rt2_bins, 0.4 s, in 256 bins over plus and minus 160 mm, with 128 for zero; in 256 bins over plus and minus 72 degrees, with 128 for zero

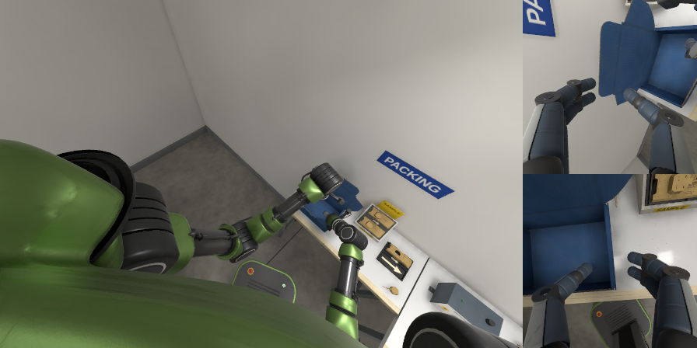R 476 -224 101, 41 -21 -89, -46 -89 0, 50, tips 0 -34 145, 12 33 146, -12 33 146. L 540 -127 317, 70 -37 -61, -54 28 -79, 39, tips 0 29 145, 12 -28 147, -12 -28 147. Base. Camera 98 23 964, 50 19 -84, 35 -94 0

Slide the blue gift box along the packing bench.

0 135 124 115 128 127 129 195 128 137 128 128 118 128 128 118 128 128 128 128 128 128 128 175 128 128 128 128 128 128 128 128 128 128 128 128
